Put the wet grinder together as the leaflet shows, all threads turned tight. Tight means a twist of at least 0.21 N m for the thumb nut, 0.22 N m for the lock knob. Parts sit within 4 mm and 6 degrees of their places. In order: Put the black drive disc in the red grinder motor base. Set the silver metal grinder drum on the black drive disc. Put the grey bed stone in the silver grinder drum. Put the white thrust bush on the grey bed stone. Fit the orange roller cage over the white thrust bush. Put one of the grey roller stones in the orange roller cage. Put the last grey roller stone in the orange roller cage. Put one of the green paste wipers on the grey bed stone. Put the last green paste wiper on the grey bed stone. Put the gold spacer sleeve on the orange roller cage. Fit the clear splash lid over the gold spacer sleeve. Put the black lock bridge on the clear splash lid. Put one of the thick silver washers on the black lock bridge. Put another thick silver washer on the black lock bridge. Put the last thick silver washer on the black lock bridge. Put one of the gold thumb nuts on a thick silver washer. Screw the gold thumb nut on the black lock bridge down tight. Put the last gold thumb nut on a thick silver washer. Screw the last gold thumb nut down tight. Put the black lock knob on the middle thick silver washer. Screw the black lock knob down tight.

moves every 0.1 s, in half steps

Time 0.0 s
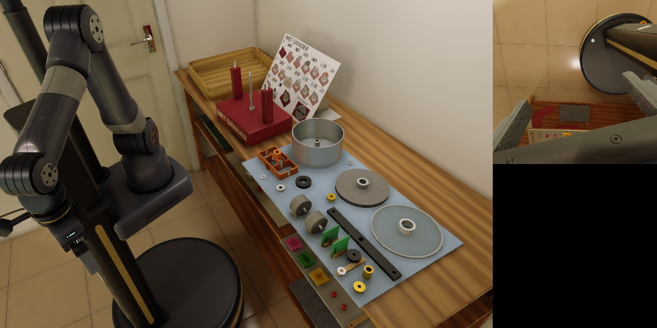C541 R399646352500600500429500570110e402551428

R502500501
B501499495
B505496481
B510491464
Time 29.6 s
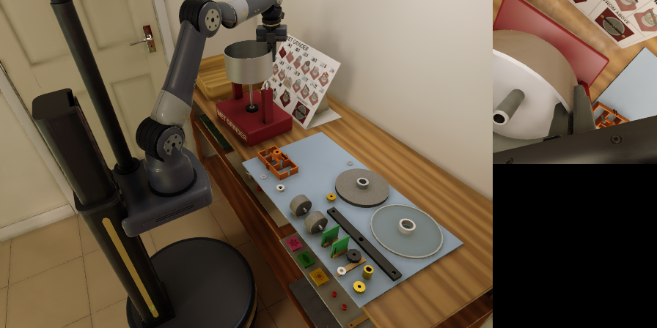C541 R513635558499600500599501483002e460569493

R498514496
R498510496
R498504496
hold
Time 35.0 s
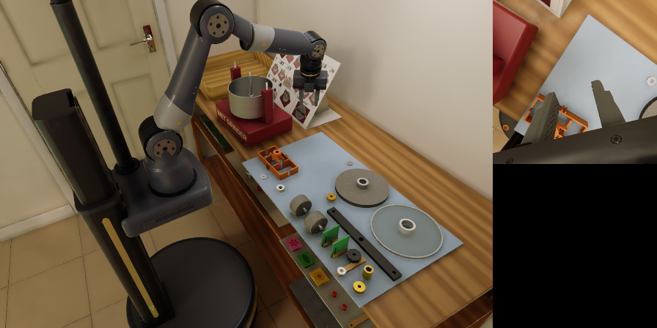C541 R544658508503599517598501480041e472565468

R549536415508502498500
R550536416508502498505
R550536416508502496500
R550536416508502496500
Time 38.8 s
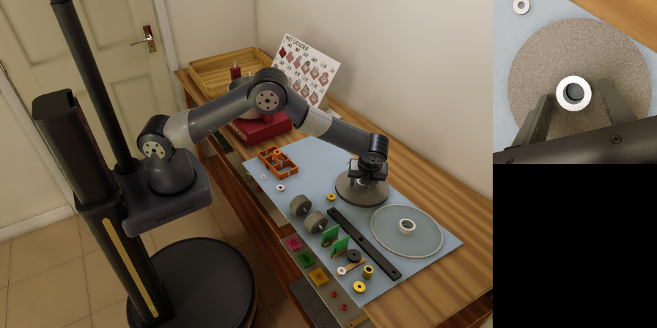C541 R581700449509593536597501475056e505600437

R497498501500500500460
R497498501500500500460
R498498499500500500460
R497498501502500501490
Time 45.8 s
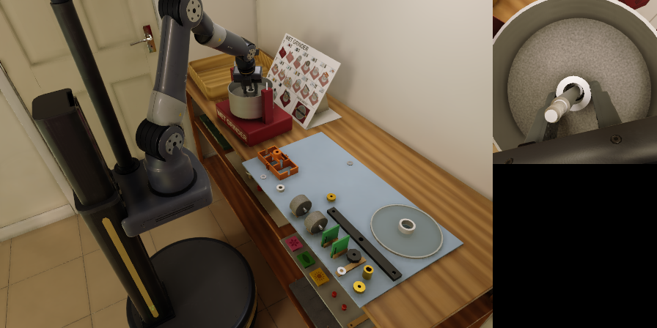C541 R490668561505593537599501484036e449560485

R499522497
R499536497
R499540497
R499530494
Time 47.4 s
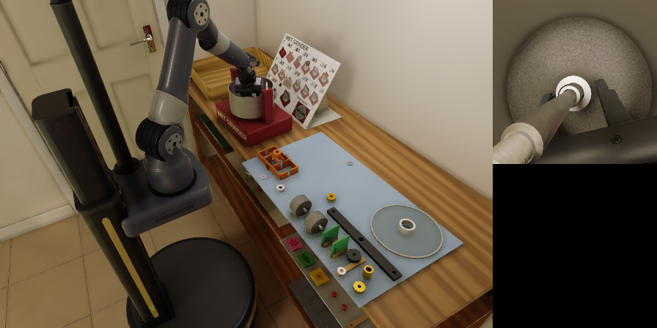C541 R490679560506593537599500484049e453564490

R499466497
R499442497
R499424494
R496414481
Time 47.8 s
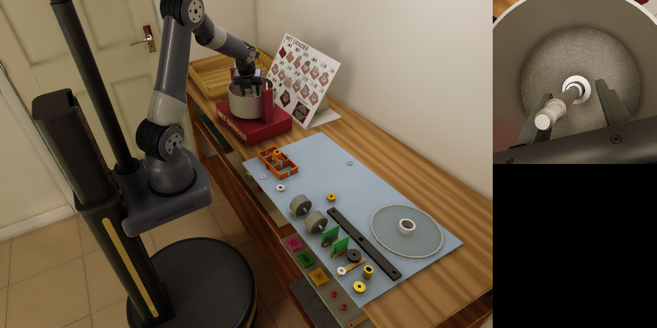C541 R490668560506593537599500484049e449560485

R493414461
R487436433502498501500
R484462409503498499500
R492484395503498499500
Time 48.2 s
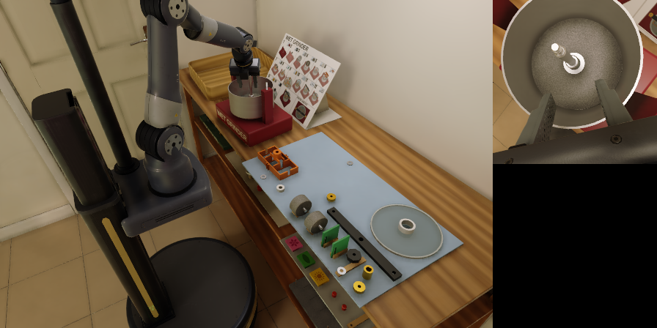C541 R488654547506592538599500484049e441552470

R500498393
R510512396502498501500
R517524400503496499497
R523534402
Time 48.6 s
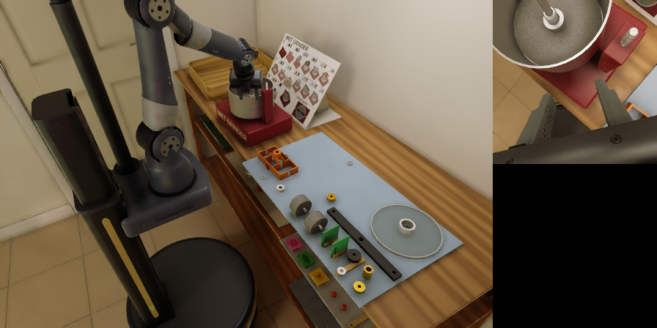C541 R490656524505591540599501486048e436550459

R527538407500498500500
R531542408500498500500
R531542408501498498500
R530542407501498498500
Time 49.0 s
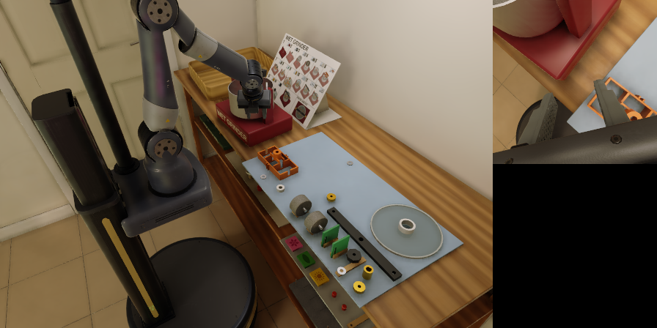C541 R496665505504591542599501488046e441550456

R531544405500498500500
R530544407500498500500
R529542408501498498500
R530542407503498499500
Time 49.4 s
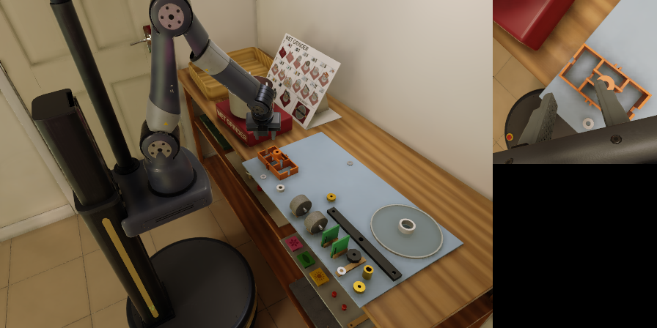C541 R502674484504590543599501489046e451553452

R531542408
R530542407500498500500
R529540408501496498497
R526538416
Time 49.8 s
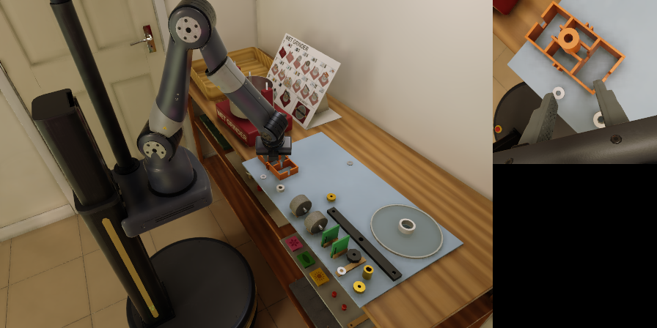C541 R509683464503589545600501491043e464558443

R522536428500498500500
R515532457
R506528480
R502516494
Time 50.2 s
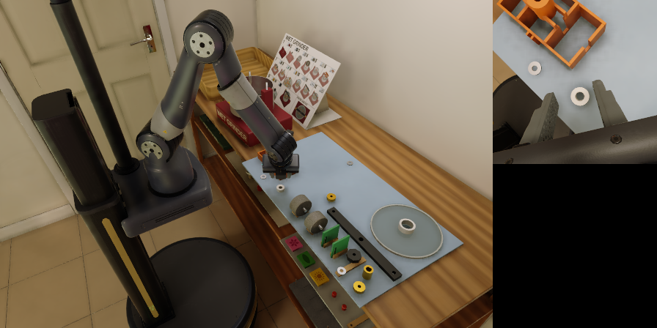C541 R512690454503589546600501492043e472563436

R499506497
hold
hold
R499498502
hold
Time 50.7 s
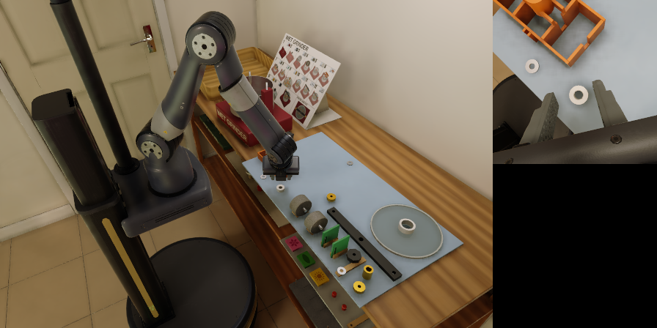C541 R513691454503589545600501492043e473564436

R499500502
R498500503
hold
R499498502
hold
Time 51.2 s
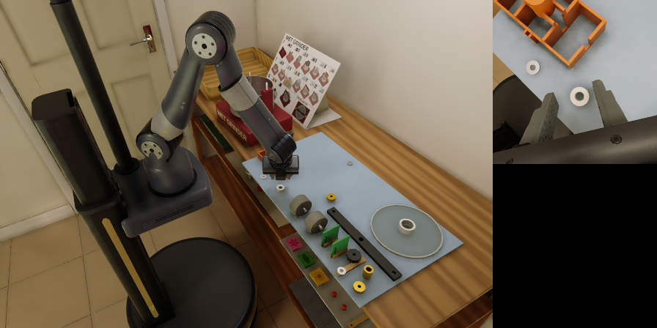C541 R512691454503589545600501492043e473564436

hold
R499510502
R497522501
R498534499
R499540497
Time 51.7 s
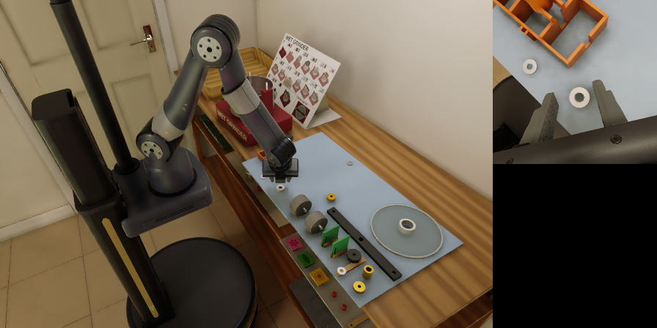C541 R512696454503589545600501492043e476566435

R498538499
R498530499
R500522500
R500516500
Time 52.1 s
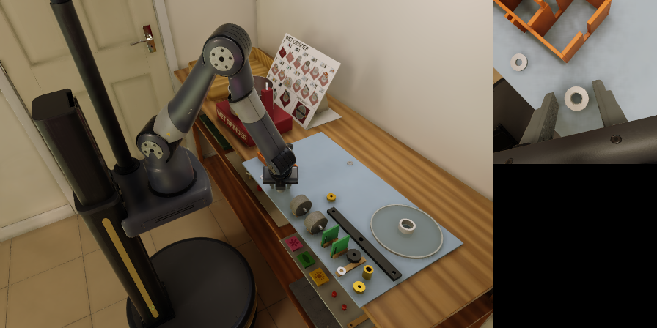C541 R512703454503589545600501492043e482571434

hold
R498502499
hold
R500500500500500500460
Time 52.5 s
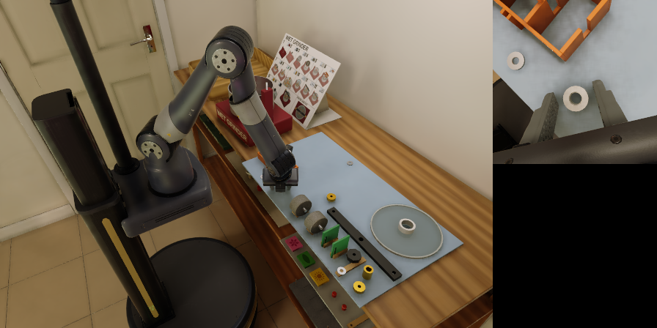C541 R512704454503589545600501492043e483572434

R499498502500500500460
R499498502500500500461
hold
hold
R498500499
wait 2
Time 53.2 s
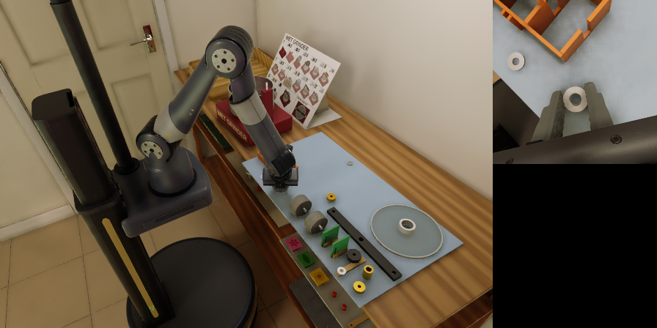C541 R512704454503589545600501492026e483572434

R500486500
R498470503
R494454520
R489444538
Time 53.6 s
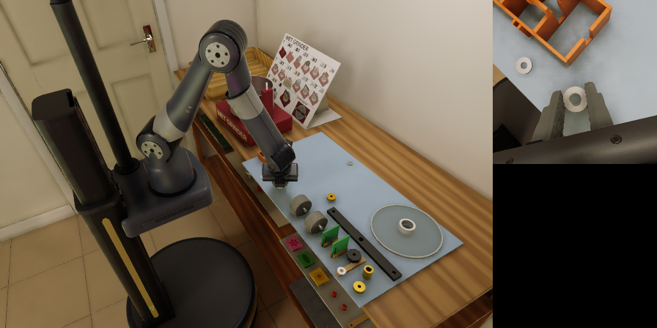C541 R512698456503589545600501492026e478568436

R483438561500498500500
R478436575
R475436580
R475436580503498499500
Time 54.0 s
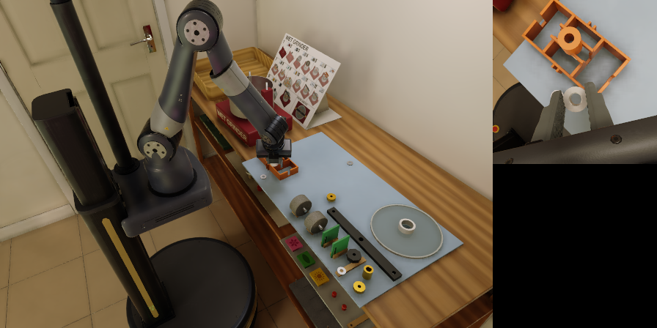C541 R507685471503590544600501493026e465558446

R476434581503496499500
R478436579
R478436579500498500500
R479436577
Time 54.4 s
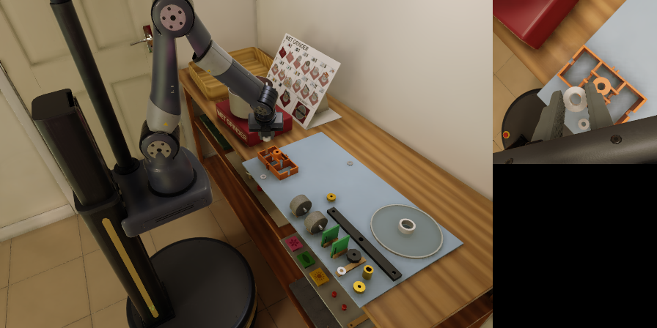C541 R502671488502589545600500494026e449552453

R478436579502498501500
R478436579502498501500
R478436579502498501500
R476436578502498501500
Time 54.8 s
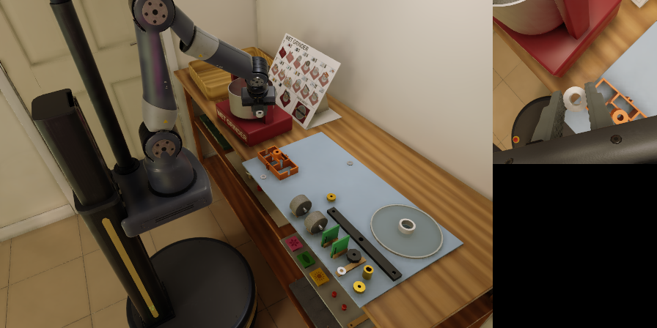C541 R497657506501589545600501496026e438549454

R476436581
R480438583501498498500
R481444584
R484448588502498501500
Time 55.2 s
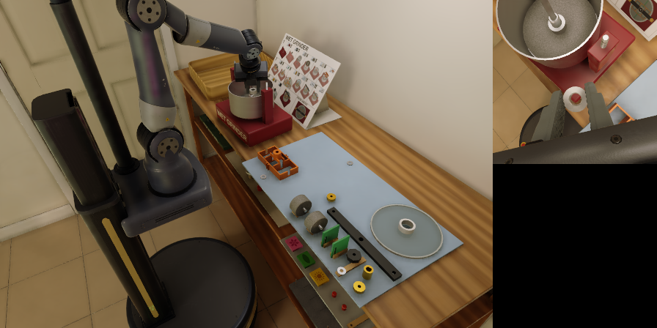C541 R493643524501589545600500497026e433549455

R486458592502496501500
R491466595
R493474599502498501500
R496480599502498501500
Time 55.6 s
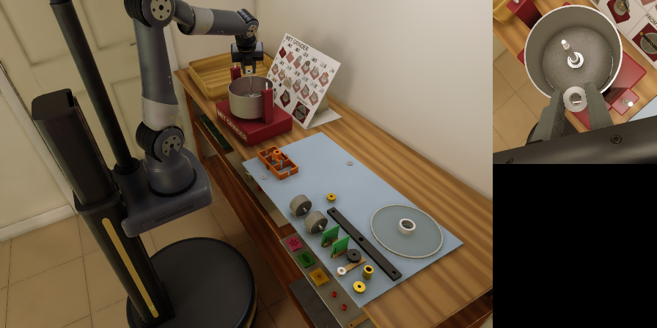C541 R490636545500589545600501499026e437550462

R499488591
R500494578500498500500
R501508549
R501518523
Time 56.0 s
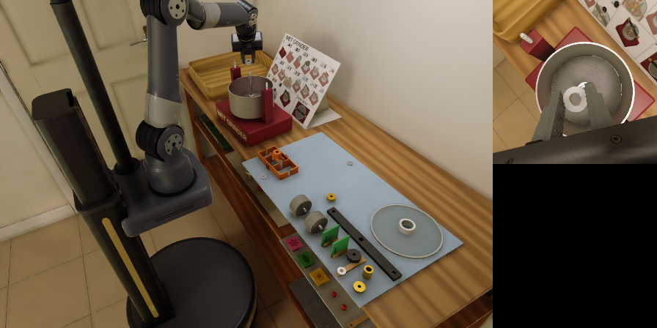C541 R490635562499590544600501501026e442554473

R500514507503500499500
hold
hold
hold
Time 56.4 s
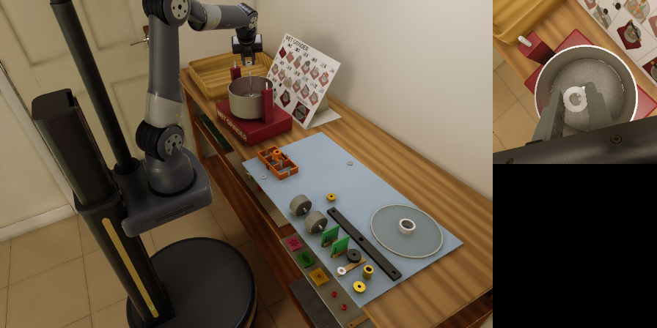C541 R490637563499589545600501501026e443554474

hold
R501498496
R500498493
hold
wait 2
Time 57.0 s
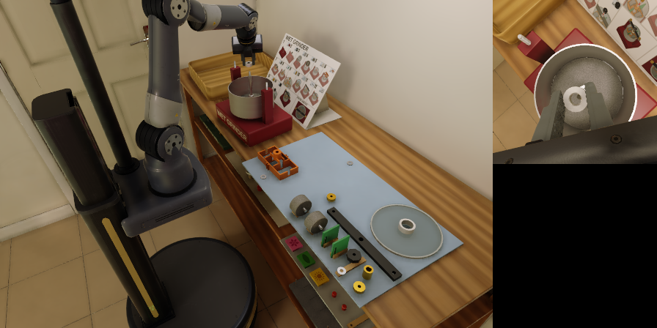C541 R490637563499589545600501501026e443554473

R501510498
R502520497
R502524497
R499520497
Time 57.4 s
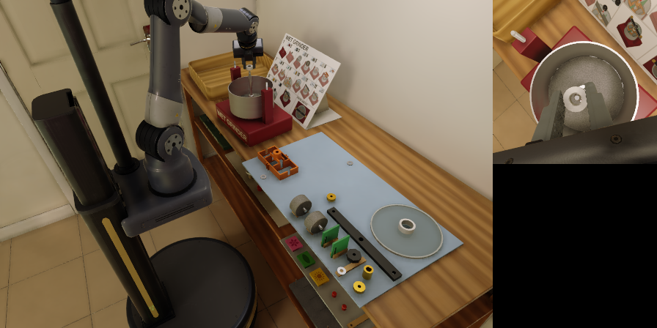C541 R490641563499589545600501501026e444554474

R498518499
R498518499
R499522497
R499524497
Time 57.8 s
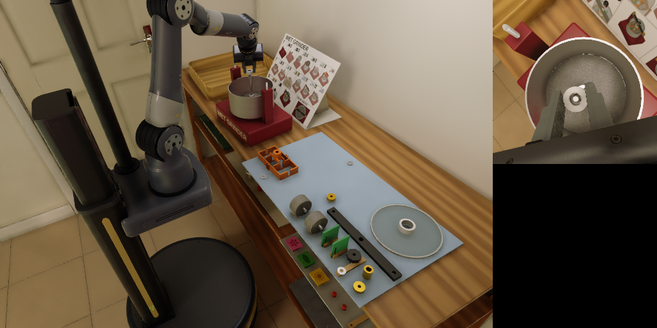C541 R490646563499589545600501501026e445555476

R501522498
R501522498
R499532497
R499544497
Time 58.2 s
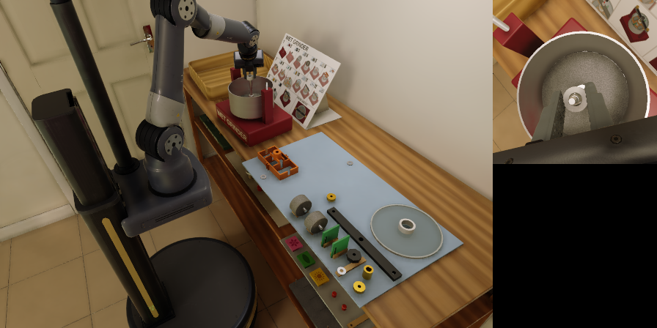C541 R490653563499589545600501501026e446556478

R499556497
R498560499
R499558497
R499548497
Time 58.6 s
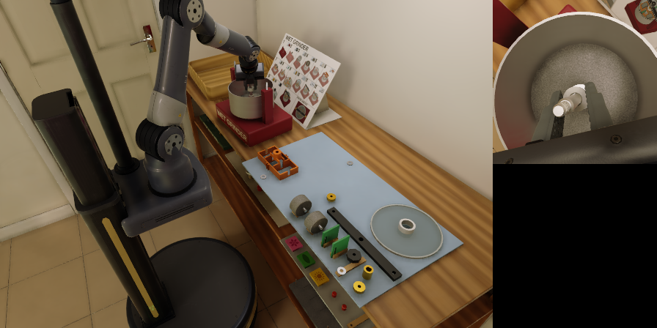C541 R490666563499589545600501501026e450560483

R499534497
R499522497
R499510497
hold
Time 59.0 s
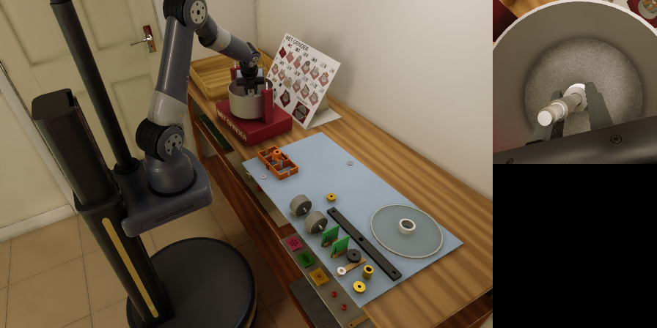C541 R490670563499589545600500500026e452561485

hold
R499500497500500500514
hold
hold
hold
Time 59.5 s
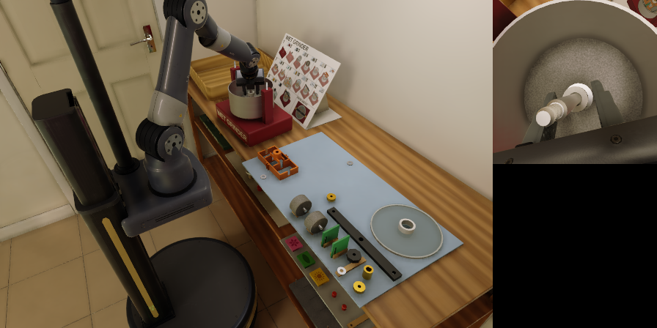C541 R490670562499589545600500500040e452561485

hold
hold
R498484499
R498468499
R499448497
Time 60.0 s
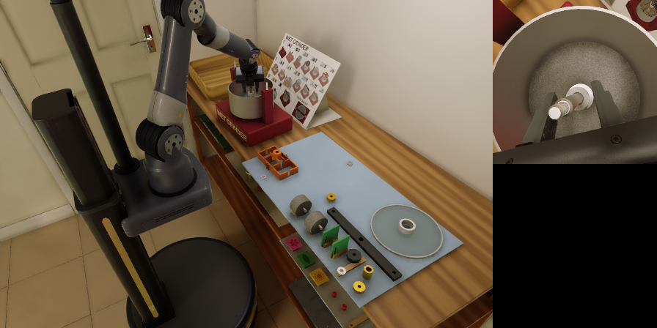C541 R490665563499589545600501500040e451560484

R500434490
R495442458494500501500
R490464423487500501500
R487484402484500499500
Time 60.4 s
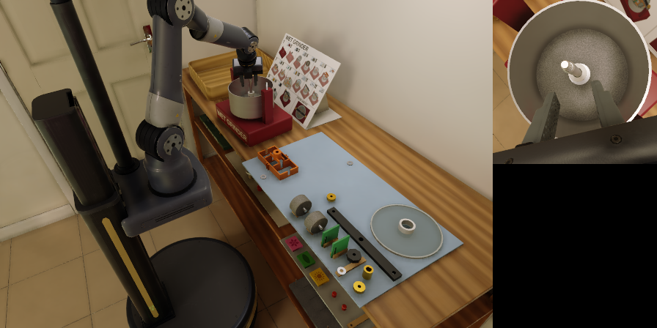C541 R489655552499592540600501500040e445555475

R487498394483500500503
R492506391483502500500
R499510391483502500500
R507516391481500499500
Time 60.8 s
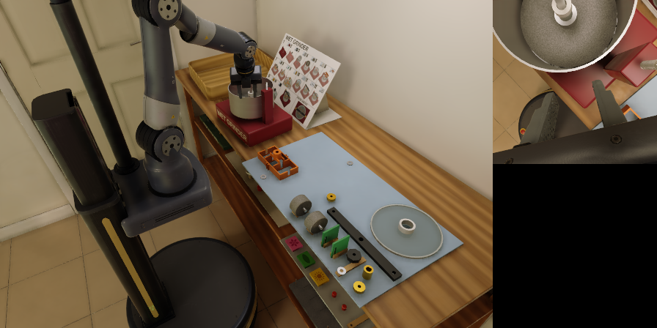C541 R488656528500596528600501500043e439551464

R515522396481500499500
R527530400480500501500
R536534404482500502500
R545540409483500500500
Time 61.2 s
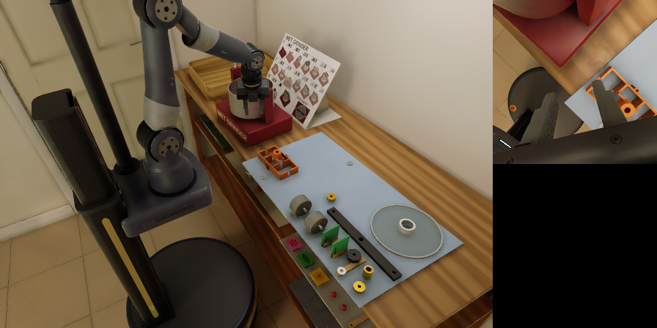C541 R494663507499599516600501500043e441551461

R550544416484502499503
R556548425484502499500
R561550428484500499500
R557546437486500500500
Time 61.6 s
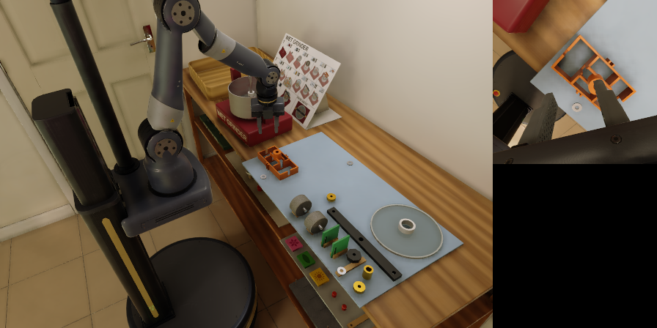C541 R506673491499600504600501499046e451554462

R549542449488500499500
R531536468
R513530485
R503516495498500499500
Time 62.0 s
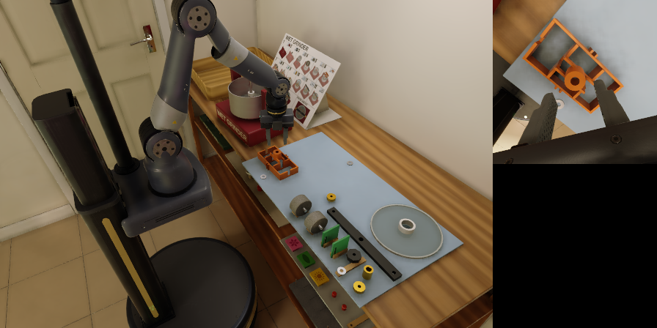C541 R512680486499600501600501499046e461558463

R501504498
hold
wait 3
R497500501
hold
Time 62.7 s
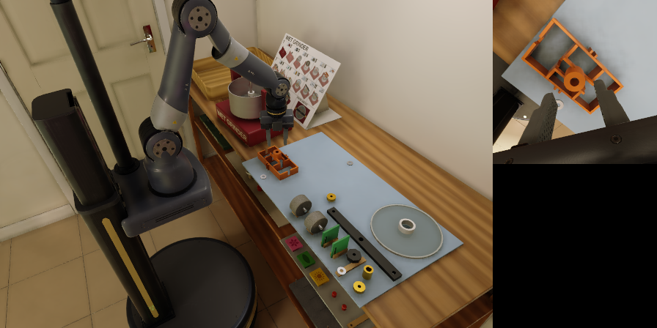C541 R512681486500600500600500499046e461558464

hold
hold
R500508500
R498520499
R498534499
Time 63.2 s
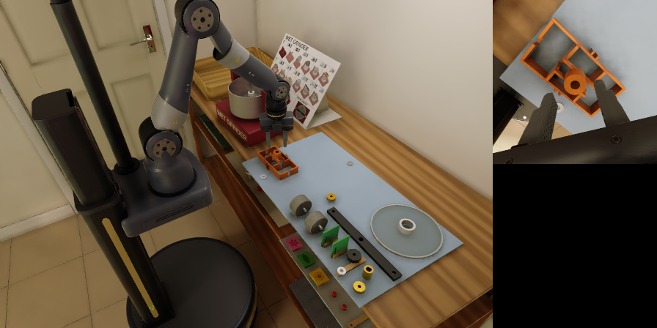C541 R512684486500600500600500499046e463559465

R499540497500502500500
R499536497
R498528499
R498522499
